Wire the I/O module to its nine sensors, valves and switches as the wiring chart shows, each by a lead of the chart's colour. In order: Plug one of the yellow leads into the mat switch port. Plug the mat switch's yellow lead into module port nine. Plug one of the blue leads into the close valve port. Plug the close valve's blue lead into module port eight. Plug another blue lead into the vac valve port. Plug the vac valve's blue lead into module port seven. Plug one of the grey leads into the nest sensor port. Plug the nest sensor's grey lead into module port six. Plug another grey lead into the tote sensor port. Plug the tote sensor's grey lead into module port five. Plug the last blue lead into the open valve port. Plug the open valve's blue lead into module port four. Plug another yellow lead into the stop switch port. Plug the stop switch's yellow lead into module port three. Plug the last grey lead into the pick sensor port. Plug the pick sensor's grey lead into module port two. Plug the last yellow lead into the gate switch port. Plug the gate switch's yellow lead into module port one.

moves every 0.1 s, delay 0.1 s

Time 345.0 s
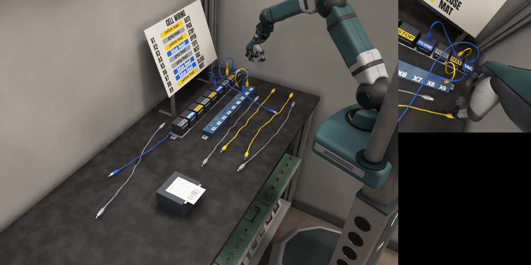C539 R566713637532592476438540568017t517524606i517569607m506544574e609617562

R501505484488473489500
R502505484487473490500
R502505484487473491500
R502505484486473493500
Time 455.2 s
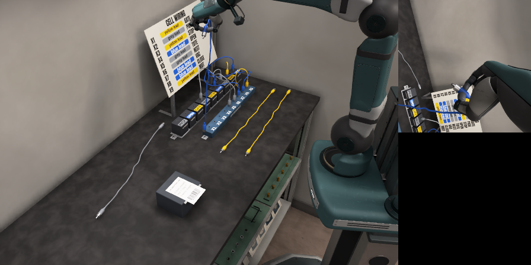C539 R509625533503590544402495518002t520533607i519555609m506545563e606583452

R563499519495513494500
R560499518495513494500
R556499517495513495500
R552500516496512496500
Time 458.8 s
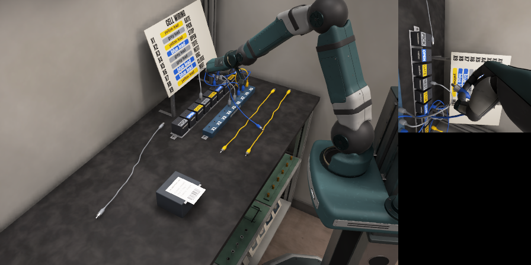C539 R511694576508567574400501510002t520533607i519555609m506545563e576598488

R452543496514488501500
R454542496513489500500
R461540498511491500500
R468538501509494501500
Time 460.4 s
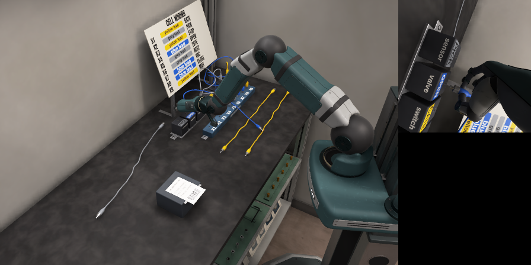C539 R482730580491545589401500490002t518533607i523555609m506545562e551630504

R499499501504500503500
R498499502508499507500t501505496m500500501
R498499501510499508500t501506495
R498499501509499507500t501505496
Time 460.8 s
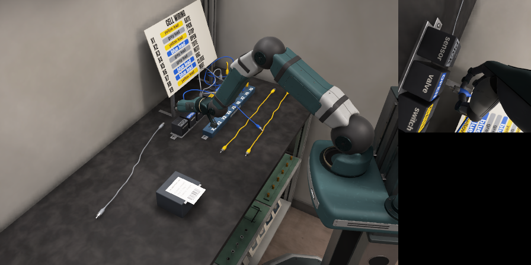C539 R482730581488538592401494489002t518533607i523555609m506545562e550633505

R499499501506500505500
hold
R500500500
hold
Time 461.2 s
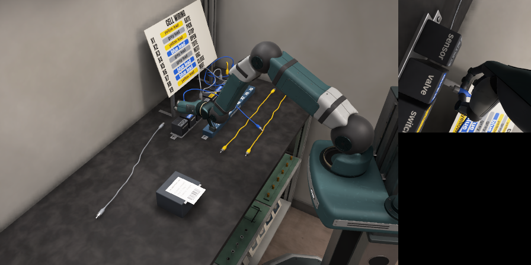C539 R481729581485531594401489488002t518533607i523555609m506545563e549636506

hold
hold
R499505501
R499510501t502505496
R499511500
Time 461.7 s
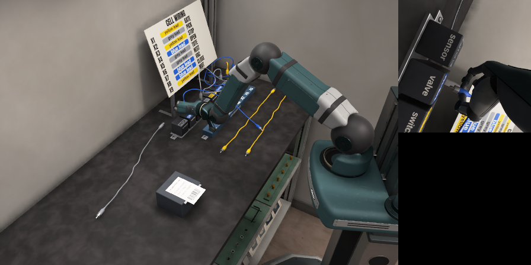C539 R481731581485531594401489488002t518533607i523555609m506545563e549638506

R500509499
hold
R501502498
R501502498t502508495i498487492
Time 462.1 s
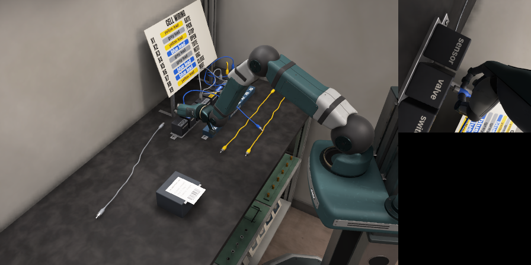C539 R481733581485531594401489488002t518533607i523555609m506545563e548639507

R502502497t503509493i499486490
R503501496t503511492i500484489
R502501496500500500500t503513491
Rt503515490i504483488
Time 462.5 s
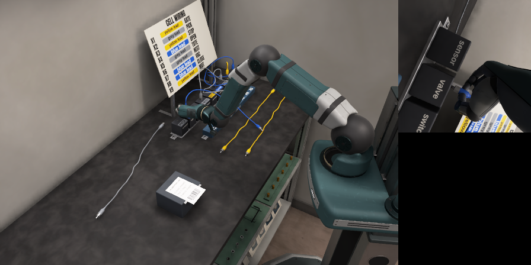C539 R482734580485531594401489488002t518533607i519555609m506545563e548639507

Ri504482488
hold
hold
R499501499
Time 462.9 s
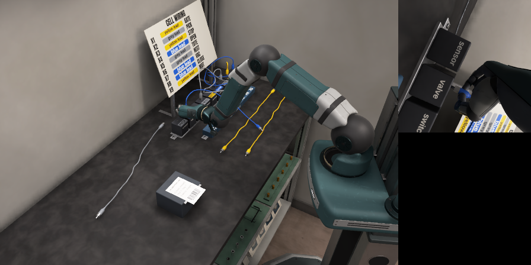C539 R482734580485531594401489488002t518533607i519555609m506545563e548639507

hold
R498505498
R499509499
R499513499
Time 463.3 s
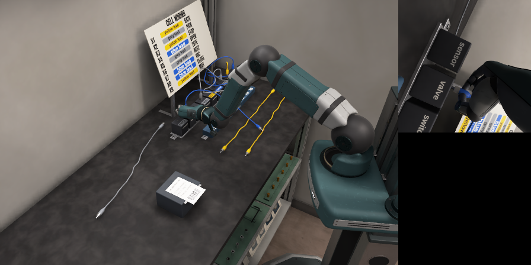C539 R482734579485530594401489488002t517533607i519555609m506545563e548640507

R499515499
R499513499
Rt503515490i504481486
R499504499
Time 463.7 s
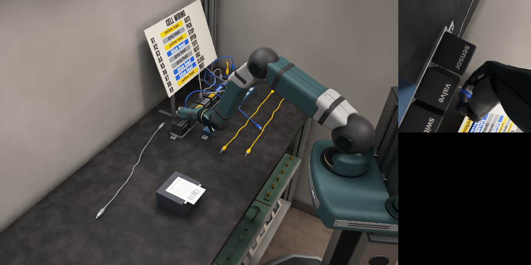C539 R482736579485530594401489488002t516533607i519555609m506545563e547641507

R499500500
R499499500
hold
hold
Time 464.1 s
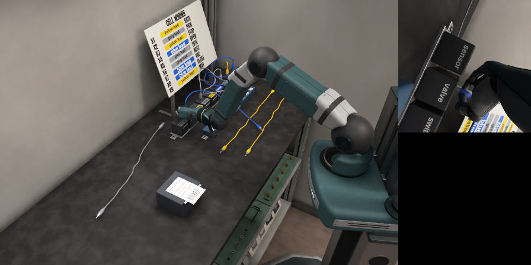C539 R482736579485531594401489488002t517533607i519555609m506545563e548640507

Rt501508495i502490494
Rt499500500i500499500
R499500499500500500500t500498500i500502500
Rt499495501i497504499
Rt499490499i498512499m500499503
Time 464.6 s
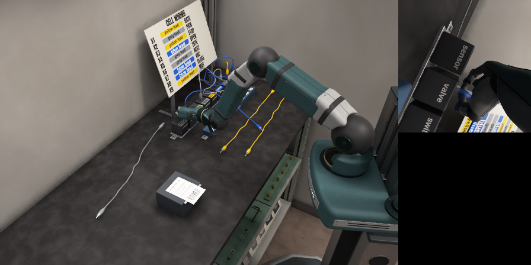C539 R482736579485531594401489488004t517531608i520556610m506545563e548640507

Rt499489499i497515498m500499507
Rt500493499i498510499m500498508
Rt501501499m500499507
R502496495m500500505
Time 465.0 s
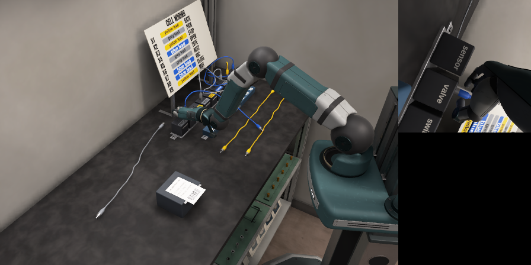C539 R481736579485531594401489488021t516521607i517570608m506543570e548640507

R503489485500499500500
R504480476500498500500
R505471470500497500500m500500501
R508465467500497500500
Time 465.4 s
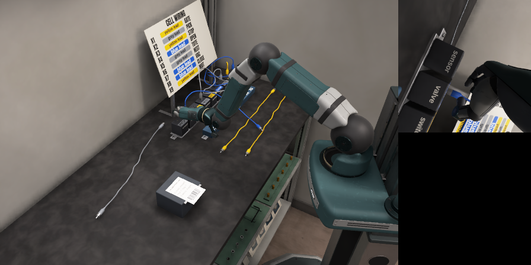C539 R483731573483531594402489486017t517524606i517570608m506544574e548634504

R511459465500497500500
R516456464500497499500
R523456466499498498500
R529457468498499498500
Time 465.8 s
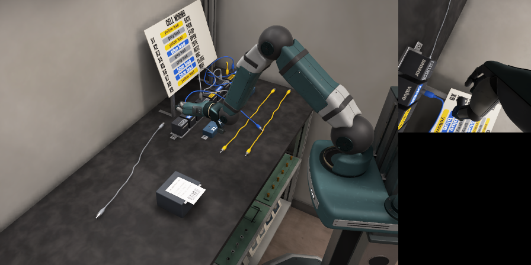C539 R489712556478531592402490480017t517525606i517570608m506543574e557611491

R532458470498499498500
R533459470498500497500
R534459471498500497500
R527468478
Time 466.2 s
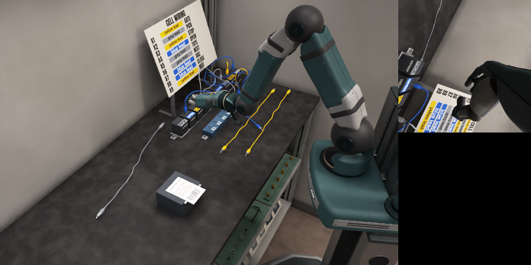C539 R502694543478535591402493479017t517525606i517570608m506543574e575593476

R514484490499500499500
hold
hold
R501500501
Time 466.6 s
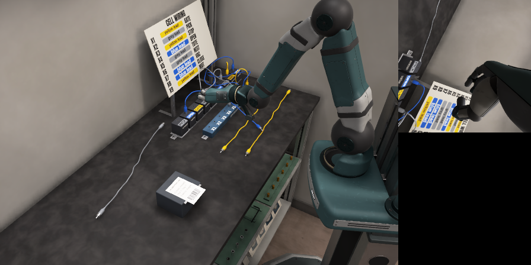C539 R507688539478536591402494479017t517525606i517570608m506543574e580590472

hold
hold
hold
hold
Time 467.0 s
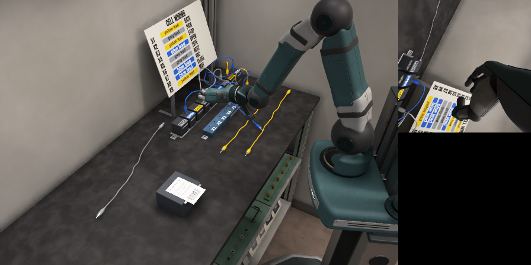C539 R507688539479536591402494479017t517525606i517570608m506543574e580590472

R501499500
hold
hold
hold
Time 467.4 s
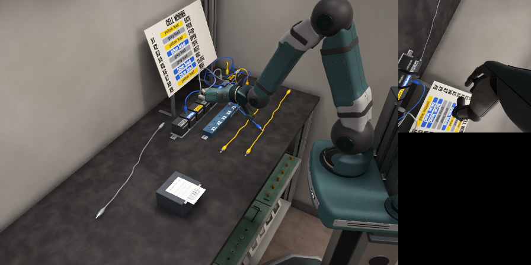C539 R508688539479536591402494479017t517525606i517570608m506543574e580590472

hold
B494500491
B483500476
B471501459
R504499501 B461502446
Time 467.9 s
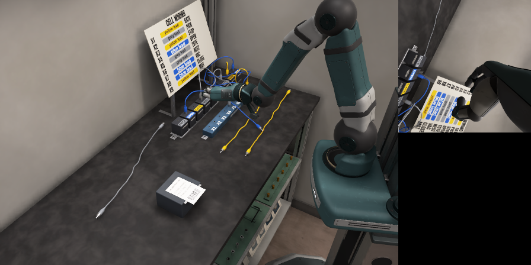C539 R516688543483536592401494484017t517525606i517570608m506543574e584590473

B455503437
R501500500500500500500 B451503433
B451503433
R500499499 B454503437
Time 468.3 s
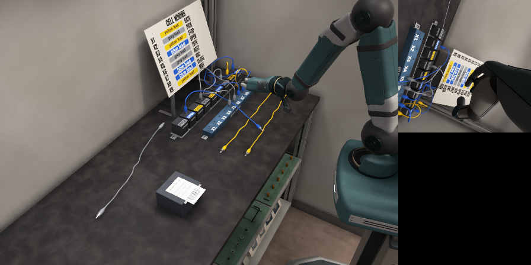C539 R555688558501536593400494503017t517525606i517570608m506543574e607590476

B461502446
B471501460
B482501475
R498501501 B495500488
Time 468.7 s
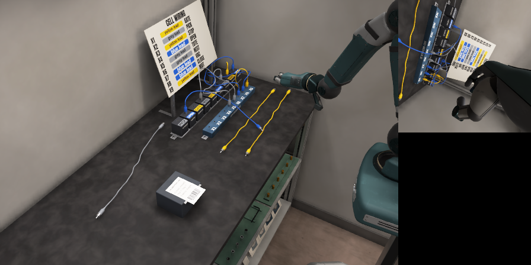C539 R589688563515536592402494518017t517525606i517570608m506543574e630590474

R498501500 B509500488
R498501501500500500500 B522500473
B534499455
R500501502 B544498440
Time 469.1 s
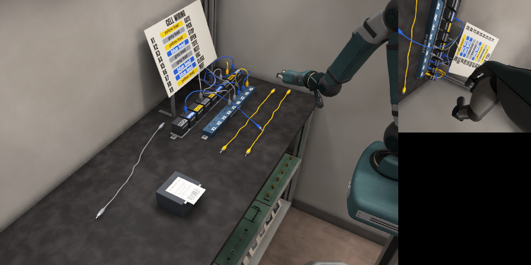C539 R591688572521536591403494525017t517525606i517570608m506543574e626590480

R500501502 B550497433
B551497432
B549497436
B542498444
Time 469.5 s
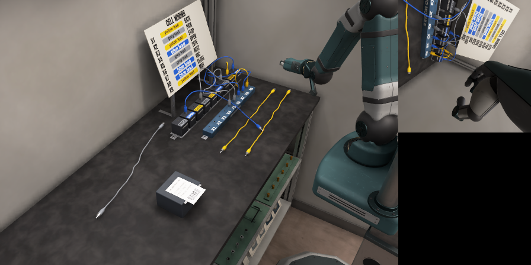C539 R601688595539536585410494544017t517525606i517570608m506543574e617590498

B533499457
B521499474
B508500489
R500499498
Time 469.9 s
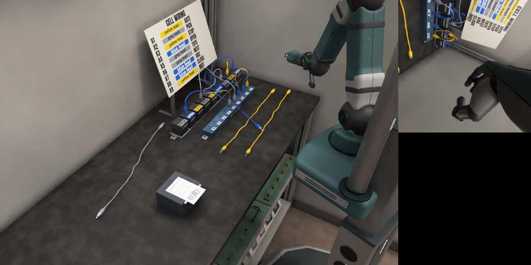C539 R607689606547536581415494552017t517525606i517570608m506543574e614590507

hold
hold
hold
hold
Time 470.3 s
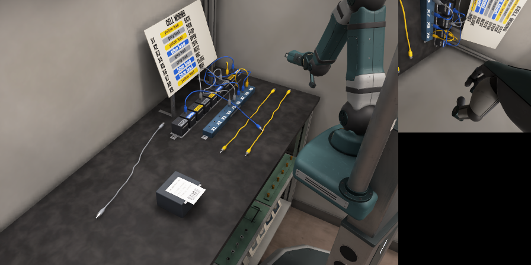C539 R606688605546536581414494551017t517525606i517570608m506543574e614590507

hold
R500501500
R500506500e500506500
R500514500e500515500
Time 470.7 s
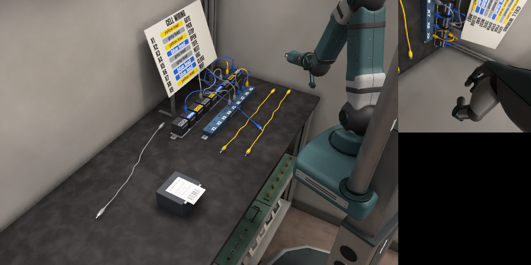C539 R606689605546536581414494551017t517525606i517570608m506543574e614590507

R500522500e500521502
R500526500e499523505
R500524500e499522503
R500521500e500521500
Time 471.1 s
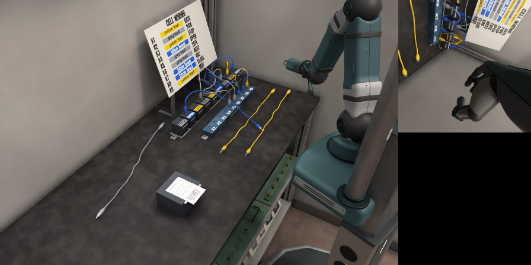C539 R606700605546536581414494551017t517525606i517570608m506543574e614600508

R500519500e500520499
R500516500e501519496
R500508500e501512493
hold
